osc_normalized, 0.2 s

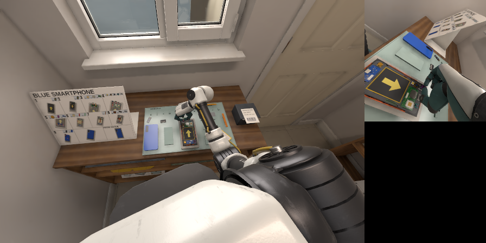R 448 -203 52, -1 -4 -100, 36 93 -4, 0, tips 17 35 107, 19 54 108, 7 44 68, -10 41 60, -21 40 55. Base. Camera 65 -31 708, 49 -21 -85, -39 -92 1

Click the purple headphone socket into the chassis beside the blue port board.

[-0.270, -0.021, -0.001, 0.000, -0.002, -0.006, 1.00, 0.000, 0.000, 0.000, 0.000, 0.000, 0.000, 0.000, 0.000, 0.000, 0.000, 0.000, 0.000, 0.000, 0.000, 0.000, 0.000, 0.000, 0.000]
